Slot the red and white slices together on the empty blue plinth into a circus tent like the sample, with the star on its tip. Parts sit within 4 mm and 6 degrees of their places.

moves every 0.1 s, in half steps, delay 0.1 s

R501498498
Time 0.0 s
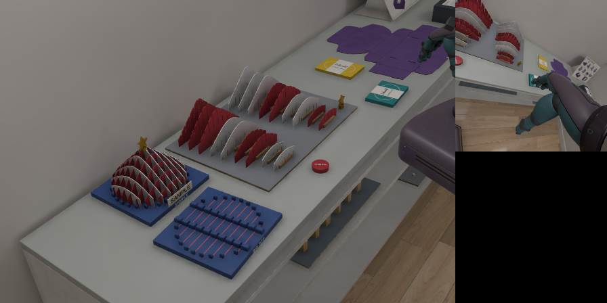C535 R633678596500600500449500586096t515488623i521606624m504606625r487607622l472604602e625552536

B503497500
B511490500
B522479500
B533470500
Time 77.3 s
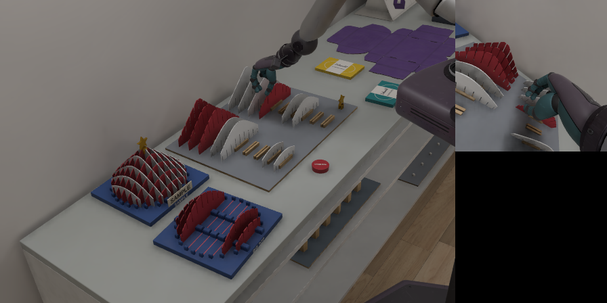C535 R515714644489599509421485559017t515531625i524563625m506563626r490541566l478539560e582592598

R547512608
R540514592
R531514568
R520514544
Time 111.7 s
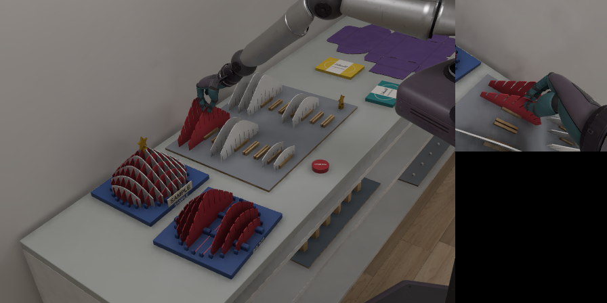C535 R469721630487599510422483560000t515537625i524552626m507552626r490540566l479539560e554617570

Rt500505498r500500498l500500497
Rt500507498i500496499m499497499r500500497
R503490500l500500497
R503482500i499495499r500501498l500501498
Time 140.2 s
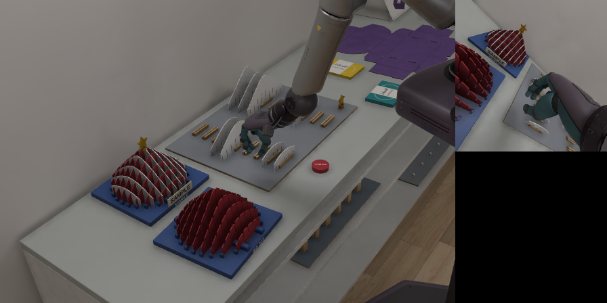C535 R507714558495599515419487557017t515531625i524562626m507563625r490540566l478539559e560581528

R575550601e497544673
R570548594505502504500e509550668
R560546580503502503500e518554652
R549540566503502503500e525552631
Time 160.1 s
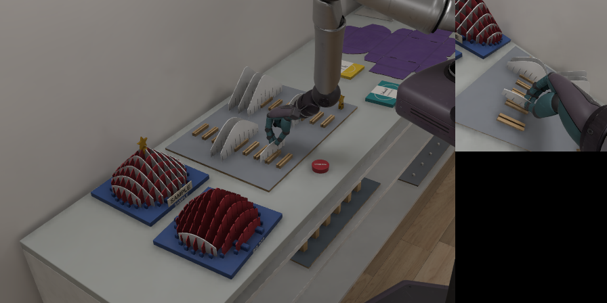C535 R520731595480598501423484561000t515538624i523553625m507551625r490540562l479540555e553601558

R503492500
hold
hold
Re502498507
Re513494534
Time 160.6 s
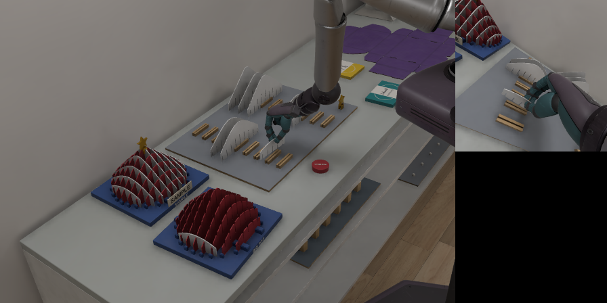C535 R520730595480598501423483561000t515538624i523553625m507551625r490541561l479540555e554599558

Re523488559
Re533488578
Re538490582
Re537496577
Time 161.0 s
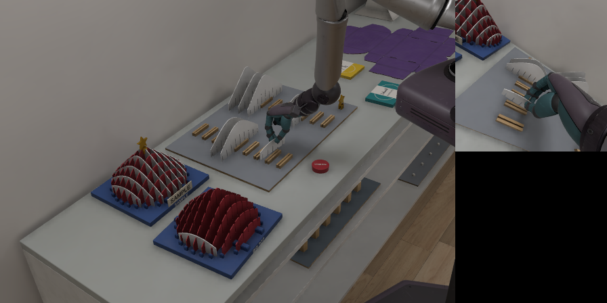C535 R520730595480598501423483561000t515538624i523553625m507551625r490541561l479540555e557597566

R501502498e527502555
R500504497500502500500e512510529
R498500487499508502500e497502495
R491488477497516500500e488490468
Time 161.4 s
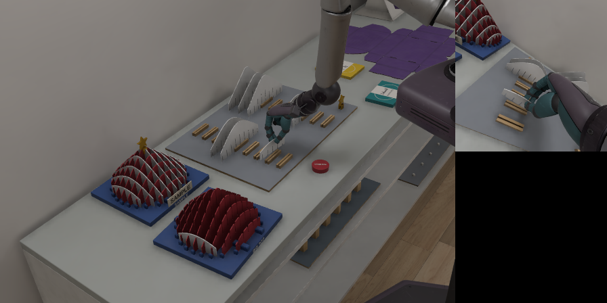C535 R520730595480598501423483561000t515538624i523553625m507551625r490541561l479540555e562597577

R486480461496526499500
R479476451494534498500t501504499
R475476440494540498500
R475478434494542498500
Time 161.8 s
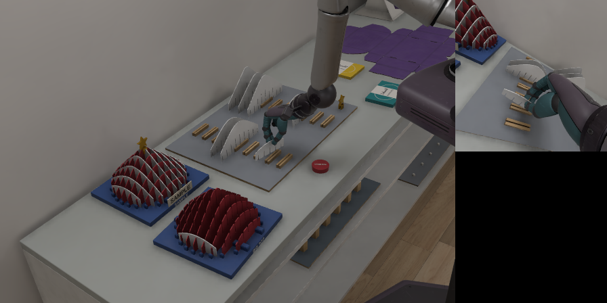C535 R518728590480598501432485571000t515538624i523553625m507551625r490541561l479540555e559594569

R473480433494544498500
R472480431494546498500
R472482431494546498500
R472484431493546496500
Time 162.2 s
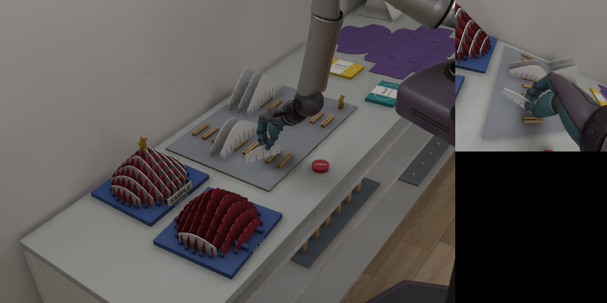C535 R513724579482598503452489587000t516538624i524553625m507551625r490541561l479540555e556591551

R472484431493546496500
R472484431493546496500
R475486431493546496500
R475488431493546496500
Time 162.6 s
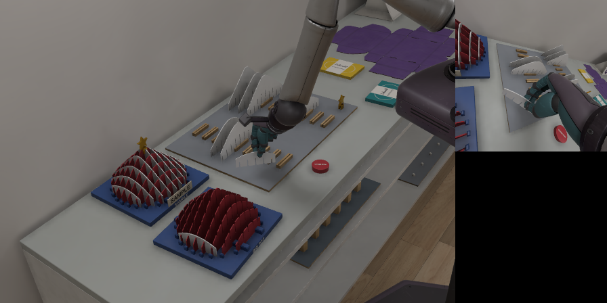C535 R507722567484599503477493597000t516538624i524553625m507551625r490541561l479540555e555590540

R475488431491546498500
R475488431491546498500
R475488431493546496500
R473488433493546496500i500498500m500499500
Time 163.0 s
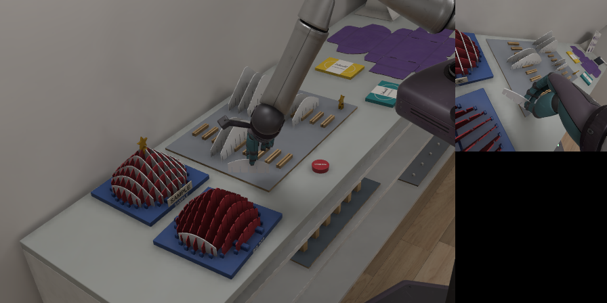C535 R502720555487599503505498600000t516538624i524553625m507551625r490541561l479540555e553593539

R474490435493546496500
R474492438491542498500
R479496445494536498500
R484498454496530499500
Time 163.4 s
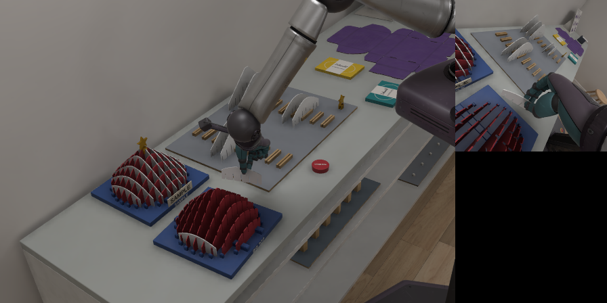C535 R497718544489599502532502595000t516538624i524553625m507551626r490541561l479540555e551600537

R489502467496522499500
R494504479497514500500
R498504490498508499500
hold
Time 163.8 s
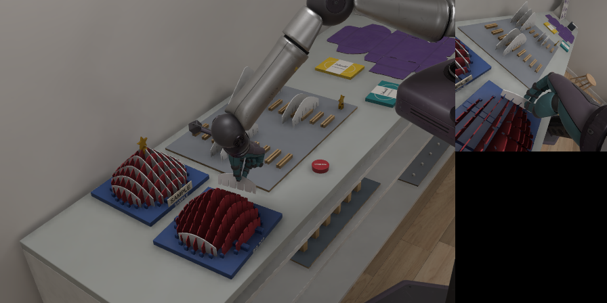C535 R495719537490600501545504589000t516538624i524553625m507551626r490541561l479540555e549606535

R501500498
hold
hold
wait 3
R501500496508502499500
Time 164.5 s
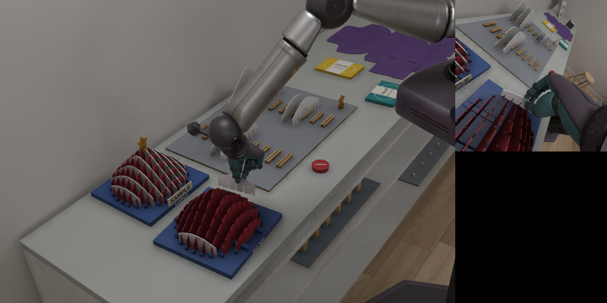C535 R494719537491600501547504588000t516538624i524553625m507551626r490541561l479540555e549607535

R501502493517506496500
R499506489522508493500
R498506490523508491500
R500506494518506494500
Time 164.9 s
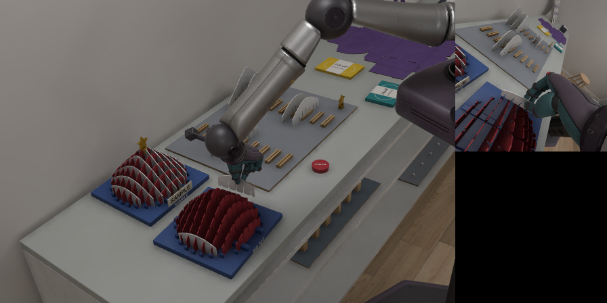C535 R494720536494599510550494587000t516538624i524553625m507551626r490541561l479540555e548611531

R503508497
R503510500
R503512500
R503516500
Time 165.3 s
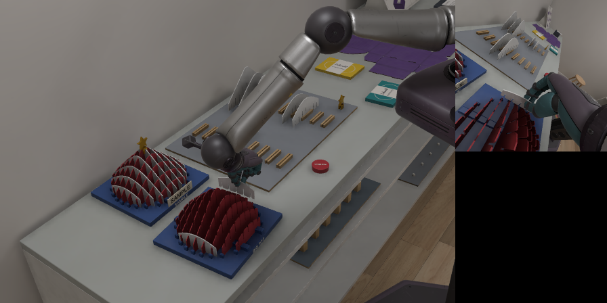C535 R494722536496599516551488585000t516538624i524553625m507551626r490541561l479540555e547618527

R501520498
R501524498
R501524498
R504526498
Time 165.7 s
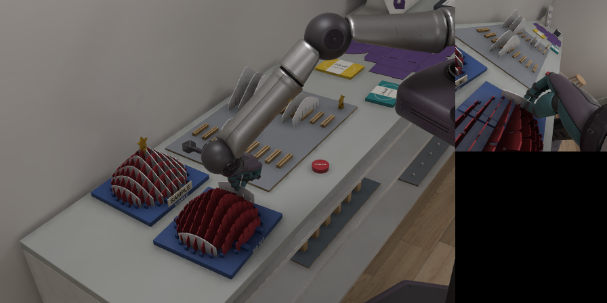C535 R493725535496599516551488585000t516538624i524552625m507551626r490541561l479540555e547621527

R503526500
R503528500
R503526500
R503518500
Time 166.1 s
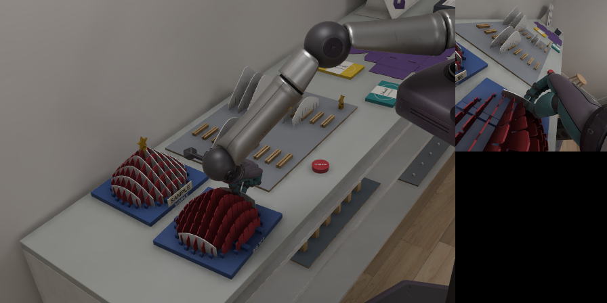C535 R494730535496599516551488585000t516538624i524552625m507551626r490541561l479540555e547626526

hold
hold
hold
hold
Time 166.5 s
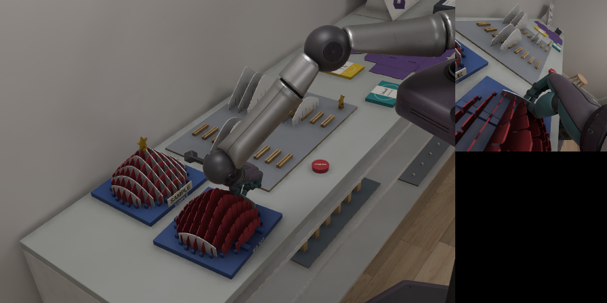C535 R494732535496599516551488585000t516538624i524552625m507552626r490541561l479540555e547628526

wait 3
Rt501502499
Rt500501500i500499500m500499500
R501498498t500499500i500501500m500501500
Rt500497500i500504500m500504500
Rt500495500i500506500m500506500
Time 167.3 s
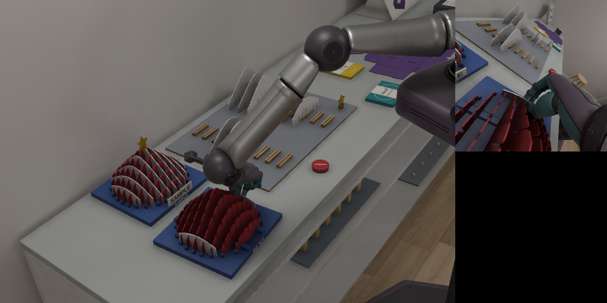C535 R494732535496599516551488585001t516537624i524553626m507553626r490541561l479540555e547628526

Rt500493500i500510500m500511499r500500502l500500502
Rt499497500i500507500m500508499r500499503
Rt499499500r500499504
Rr500500502l500500502
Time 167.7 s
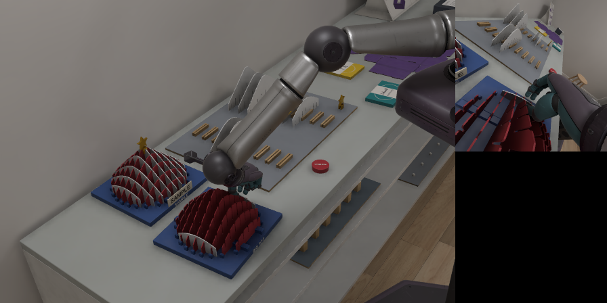C535 R493732535496599516551488585017t515531624i524562625m507563625r490540563l478540557e547628526

Rm499500500r500500502
hold
Rr500500501l500499501
R503496500
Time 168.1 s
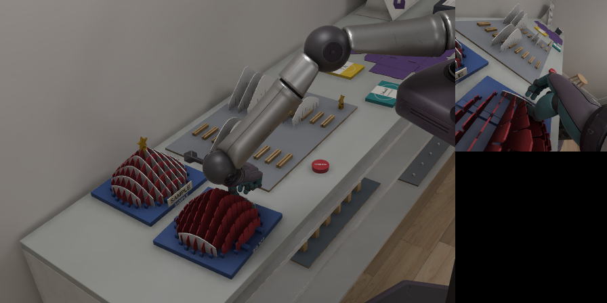C535 R493732535496599516551488585017t515531624i524563625m506563625r490540566l478540559e547628526

R503486500l501499501
R503474500e503478497
R504452501e503458497
R506432502500498500500
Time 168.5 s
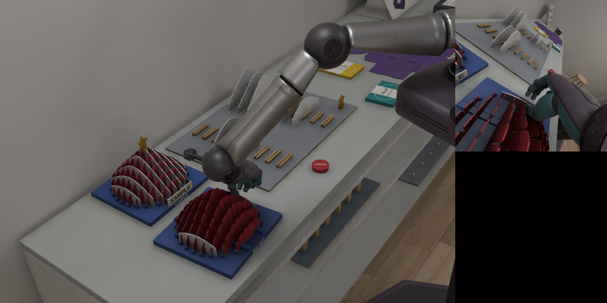C535 R493730535496599516551488585017t515531624i524563625m506563625r490540566l479539560e547626526

R511418515501494498500
R518416531500488497500
R529428556501480496500
R540442576502472494500
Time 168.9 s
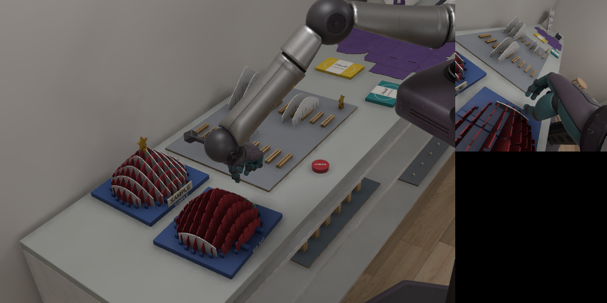C535 R495716539496599516547488587017t515531624i524563625m506563625r490540566l479539560e548613528

R549460597504466493500
R556476611504460493500e526420546
R561492620504458493500e526432543
R562502621505456491500
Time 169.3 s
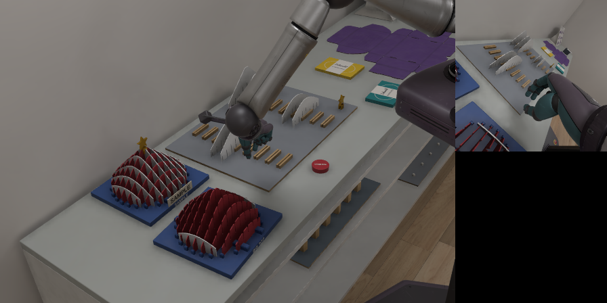C535 R503710555496599517527485595017t515531624i524563625m506563625r490540566l479539560e552597536

R563508620505456491500
R561510620505456491500
R561512620504456493500
R561512620504456493500
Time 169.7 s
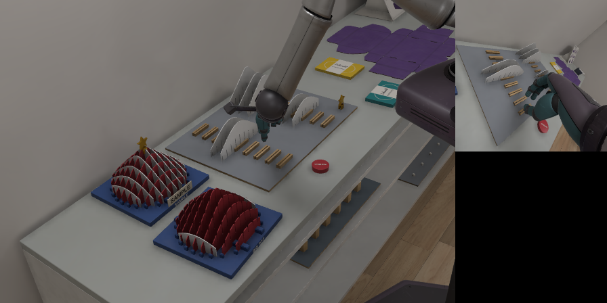C535 R513712577497598518500482598017t515531624i524563625m506563625r490540566l479539560e556588544

R563512620502456491500
R563510620503456490500
R563510620505456491500
R563512620504456493500
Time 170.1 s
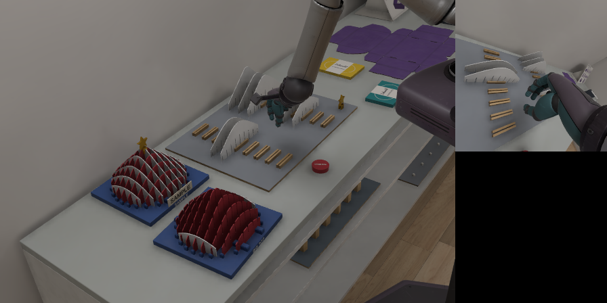C535 R523714598497598519473481594017t515531624i524563625m506563625r490540566l479539560e559585551

R563514620504456493500
R565514618502454491500
R563514617504454493500
R560512617504454493500
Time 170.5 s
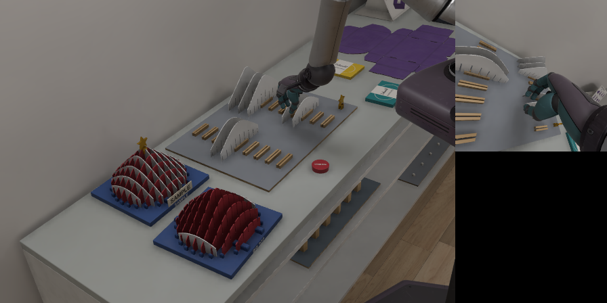C535 R532716616497598520452481585017t515531624i524563625m506563625r490540566l479539560e563586566

R556514616504456495500
R554514612504458495500
R547516596504464495500
R540514579503470497500
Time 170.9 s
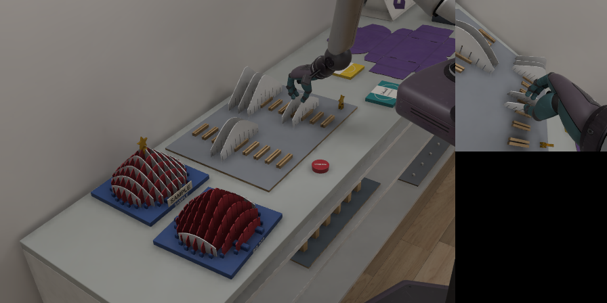C535 R544720638497598521428483567017t515531624i524563625m506563625r490540566l479539560e576588589

R525514553501480498500
R518514534501488498500
hold
R503504505
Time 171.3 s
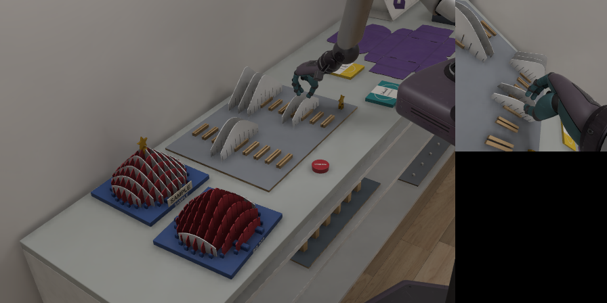C535 R548722647496598522421484559017t515531624i524563625m506563625r490540566l479539560e586591601

hold
hold
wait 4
R500508500500498500500
R499520502
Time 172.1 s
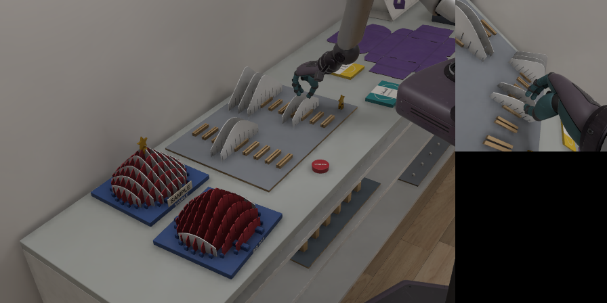C535 R548723648496597522420484558017t515531624i524563625m506563625r490540566l479539560e587592601

R499530502
R500532500
R503528500
R504520498
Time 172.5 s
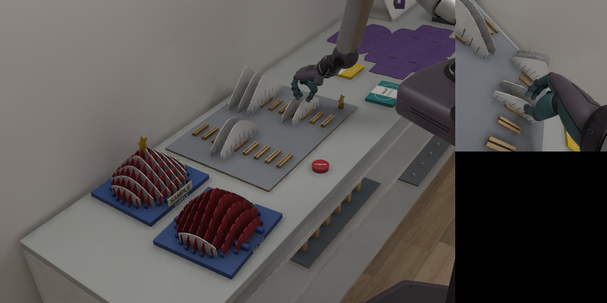C535 R547727648496598522420484557017t515531624i524563625m506563625r490540566l479539560e586596603

hold
hold
hold
Rt500504500i500495500m500496500
hold
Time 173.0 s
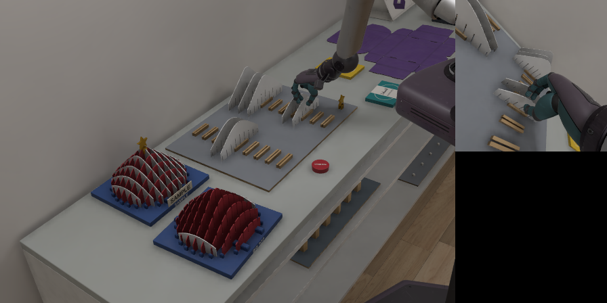C535 R548730648496598522420484557017t515531624i524563625m506563625r490540566l479539560e585599604

Rt500504500i500494500m500496500
Rt500504500i500494500m500496500
Rt500504500i500494500m500496500
Rt500504500i500494500m500495500
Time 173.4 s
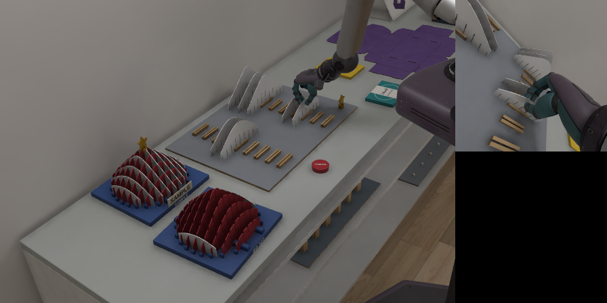C535 R548730648496598522420484557006t515536624i524556626m506558625r490540566l479539560e585599604

Rt500504500m500495500
Rt500499500i499498499m500495500
Rt500503498i499496498m500500499
Rt501506498r500501498l500500498
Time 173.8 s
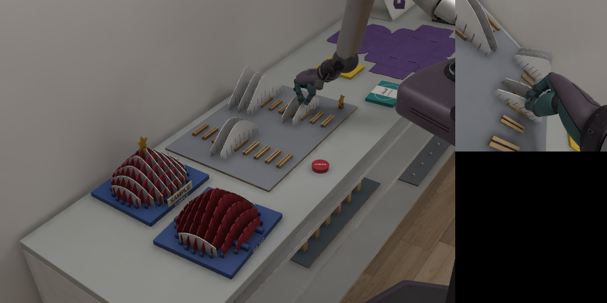C535 R548730648496598522420484557000t515538625i524552626m506553626r490540566l479539560e585599604

Rt501507498m500501499r500500497
R503492500r500500497l500500497
R503484500r500500497
R503476500
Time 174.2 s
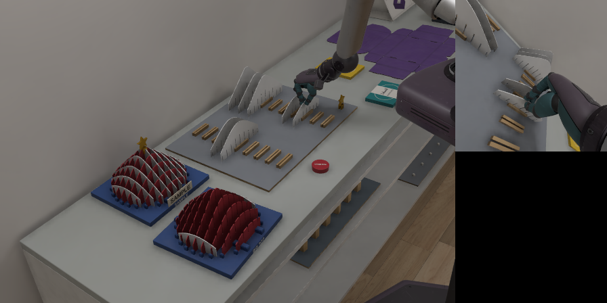C535 R548730648496598522420484558000t515537625i524549625m506553624r490540563l479539557e585599604

R501472498r500501498l500501498
R503472497
R501476498
R503484500i500502501
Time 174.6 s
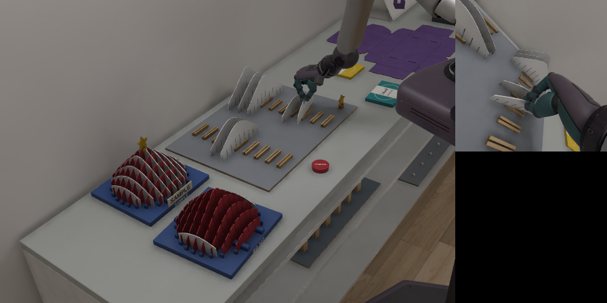C535 R548726648496597522420484557000t514537624i524548625m506554625r490541561l478540555e586595602

hold
hold
hold
R501488498
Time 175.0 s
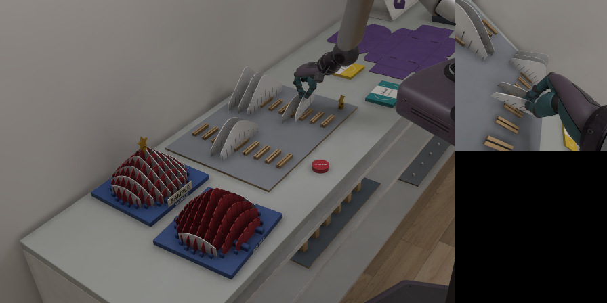C535 R548724648496598522420484557000t515538624i524551626m506554625r490541561l478540555e587593602

R500476497
R496452489500496500500
R491436477500494500500
R480424456500488500500
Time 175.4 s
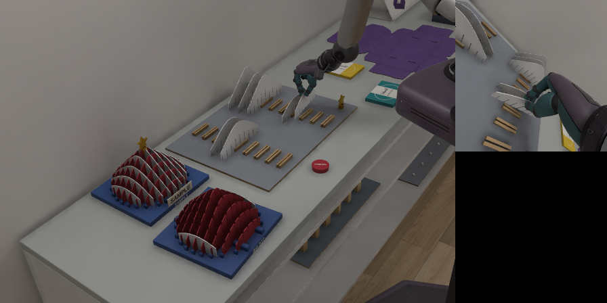C535 R547721648496598522420484557000t515538624i524551626m506554625r490541561l478540555e587590601

R469424434500482500500
R456432413500474500500
R451444397500470497500
R444460387500466497500
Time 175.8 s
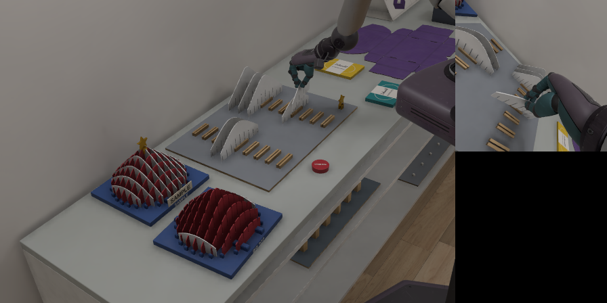C535 R543709640494597522415484551000t515538624i524551626m506554625r490541561l478540555e589579594

R443470383500466497500
R442478380500466497500
R442482380500466497500
R441484381500466497500
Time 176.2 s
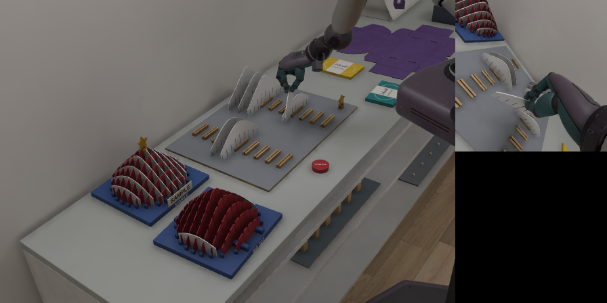C535 R532702618491598520406485531000t515538624i524551626m506554625r490541561l478540555e587572585

R442484380500466497500
R441484381500466497500
R442482380500464497500
R442482383500464497500
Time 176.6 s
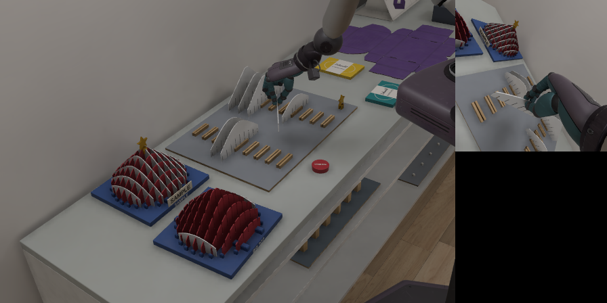C535 R523700600490598519402487514000t515538624i524551626m506554625r490541561l478540555e583569577

R442482380500466500500
R441482381500466500500
R442484380498466499500
R442484383500466497500
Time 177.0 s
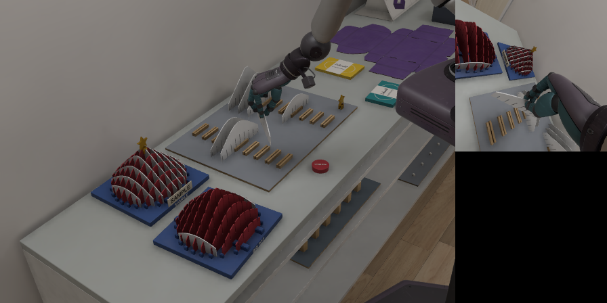C535 R511697577487598516401488490000t515538624i524551626m506554625r490541561l478540555e579568570

R441484381500466497500
R442482380501466498500
R442482380501464498500
R441482381500466497500
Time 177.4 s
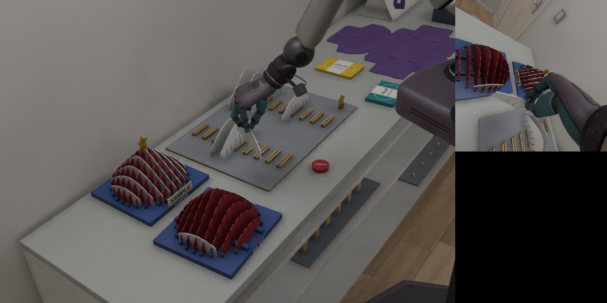C535 R501695559486598514404490473000t515538624i524551626m506554625r490541561l478540555e576569565

R441482381500466497500
R441482381500466497500
R442484380498466499500
R441488381498466499500
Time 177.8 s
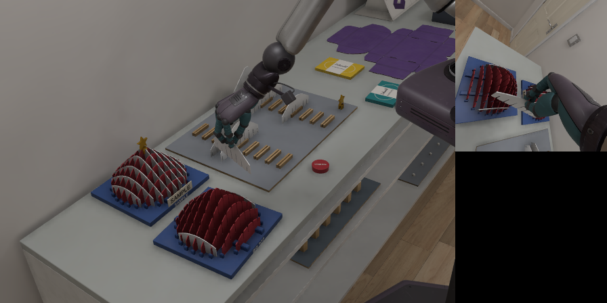C535 R489692536485598511413492451000t515538624i524551626m506554625r490541561l478540555e571573563

R442494383498466499500
R444508387501466498500
R449522396501468498500
R459542412500474500500
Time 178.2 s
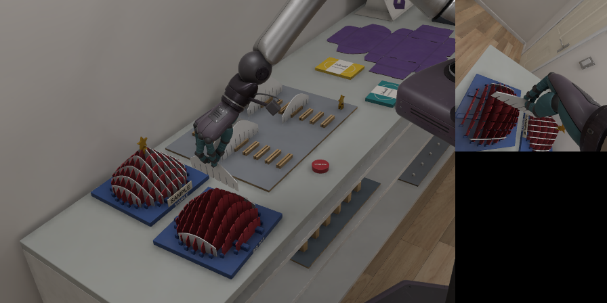C535 R479691515485599508425494434000t515538624i524551626m506554625r490541561l478540555e564583564

R468556433500480500500
R482566456
R491568477499494502500
R499556489
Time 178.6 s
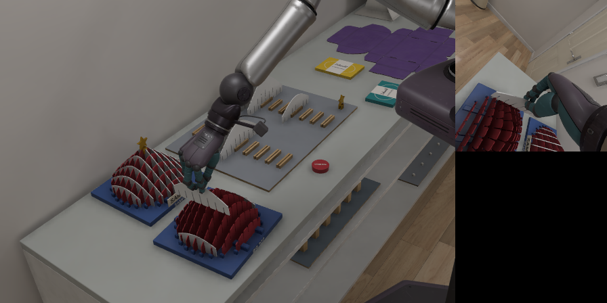C535 R472698503485599507434495425000t515538624i524551626m506554625r490541561l478540555e555598562

R501538498
R503520500
hold
hold
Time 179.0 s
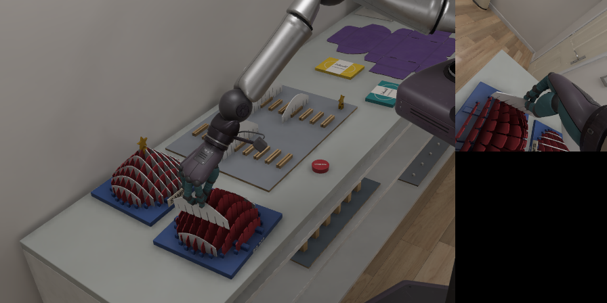C535 R471708501484599506435494424000t515538624i524551626m506554625r490541561l478540555e553605562

hold
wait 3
R506500500497498503500
R507502501493494505500
R507504504491492508500
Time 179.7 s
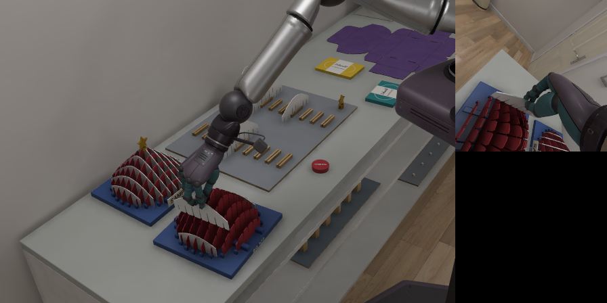C535 R471708501484599505435493424000t515538624i524551626m506554625r490541561l478540555e553605562

R506502502489494509500
R504504501494496508500
R503504500496498505500
R504510498
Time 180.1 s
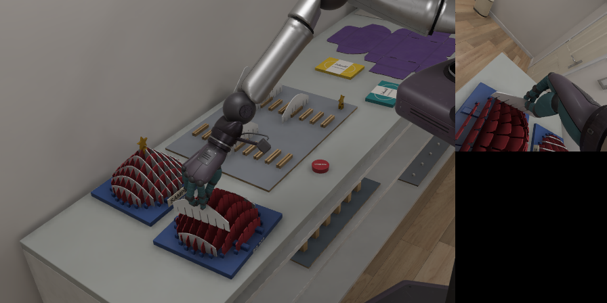C535 R472709501480598500438487423000t515538624i524551626m506554625r490541561l478540555e554610569

R503512500
R503516500
R503520500
R504526501
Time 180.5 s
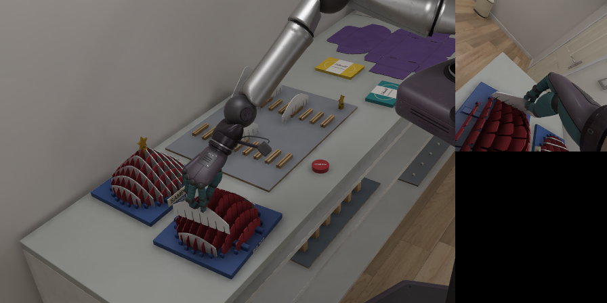C535 R472712501479598499439486422000t515538624i524551626m506554625r490541561l478540555e554612569

R504532501
R504534501
R504536501
R503536500
